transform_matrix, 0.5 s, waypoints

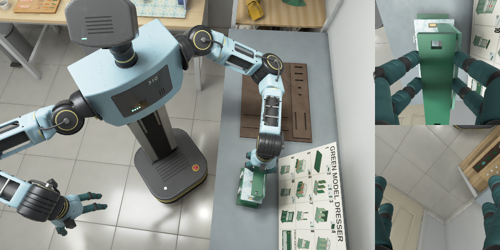R 315 -355 438, 0 0 -100, 0 100 0, 112, tips 19 -66 131, 19 66 131, -19 66 131, -19 -66 131. L 476 227 254, 3 3 -100, 72 69 4, 32, tips 19 23 131, 19 -25 131, -19 -24 131, -19 24 131. Base. Camera 605 -94 1261, -38 17 -91, 55 83 -7
right matrix: -1.000 -0.001 -0.002 0.315 -0.001 1.000 0.001 -0.355 0.002 0.001 -1.000 0.438; gripper: 0.112; thumb: 0.019 -0.066 0.131; index: 0.019 0.066 0.131; middle: -0.019 0.066 0.131; ring: -0.019 -0.066 0.131
left matrix: -0.690 0.723 0.029 0.476 0.724 0.689 0.030 0.227 0.001 0.042 -0.999 0.254; gripper: 0.032; thumb: 0.019 0.023 0.131; index: 0.019 -0.025 0.131; middle: -0.019 -0.024 0.131; ring: -0.019 0.024 0.131
base: 0.000 0.000 0.000

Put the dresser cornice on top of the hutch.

right matrix: -1.000 -0.001 -0.001 0.315 -0.001 1.000 0.001 -0.355 0.001 0.001 -1.000 0.438
left matrix: -0.690 0.723 -0.001 0.488 0.723 0.690 -0.008 0.239 -0.005 -0.007 -1.000 0.249; gripper: 0.017; thumb: 0.019 0.008 0.126; index: 0.019 0.000 0.121; middle: -0.019 0.001 0.121; ring: -0.019 0.000 0.122
